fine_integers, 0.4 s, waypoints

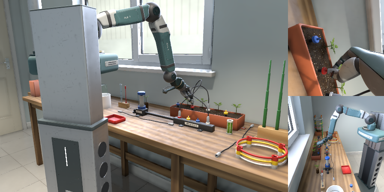R 546 -374 120, 5 -54 -84, 99 -7 11, 1, tips 15 35 124, 16 58 125, 6 45 63. Base. Camera -791 -603 459, 90 37 -22, 37 -93 -2
54561,-37449,12020,19582,17706,-4654,111,1514,3538,12395,1578,5811,12484,641,4488,6271,0,0,0

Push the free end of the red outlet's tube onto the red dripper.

54471,-37401,11008,19589,17682,-4661,21,1722,5684,11592,1887,3904,11684,634,4471,6278,-5,0,-4
